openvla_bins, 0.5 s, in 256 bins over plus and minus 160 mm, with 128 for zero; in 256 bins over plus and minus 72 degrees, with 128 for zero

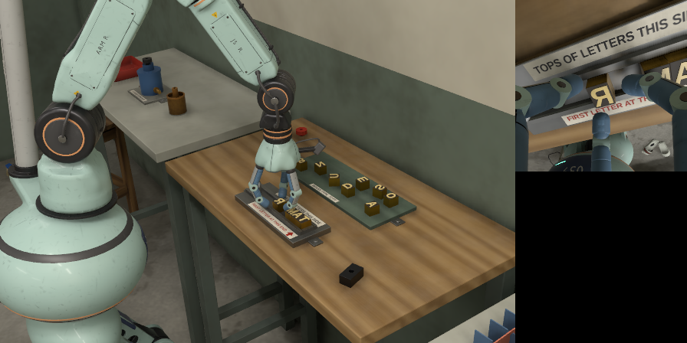R 45 61 1375, 3 87 49, -33 47 -81, 40, tips 0 -27 146, 24 16 146, -24 14 146. Base. Camera 756, -8 -87 -48

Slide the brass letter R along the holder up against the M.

130 130 125 123 65 89 78 128 128 128 125 126 128 128 128 128 128 128 128
